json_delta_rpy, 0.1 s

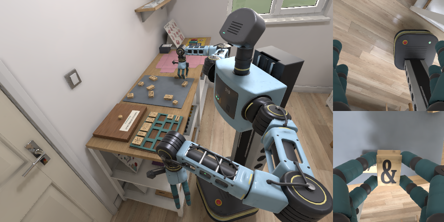R 131 -644 82, 0 -1 -100, -67 -74 1, 25, tips 18 -20 130, 19 21 131, -19 20 131, -19 -21 131. L 431 286 181, 0 0 -100, 0 -100 0, 112, tips 19 66 131, 19 -66 131, -19 -66 131, -19 66 131. Base. Camera 464 582 777, -9 -77 -64, -97 22 -12

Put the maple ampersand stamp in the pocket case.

{"right": {"position": {"x": 14.6, "y": 20.4, "z": -0.2}, "rotation": {"roll": 0.2, "pitch": 0.2, "yaw": 0.8}, "grip": 0.09}}
